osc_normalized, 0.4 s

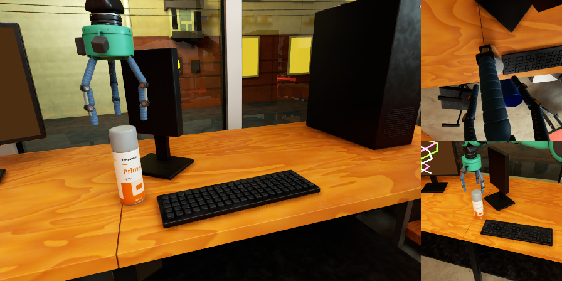R 501 927 226, 1 2 -100, 60 -80 -1, 108. Camera -121 866 343, 92 -24 -30, -27 -96 -4

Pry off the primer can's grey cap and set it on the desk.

[0.020, -0.010, -0.303, -0.026, 0.007, -0.020, -0.41]
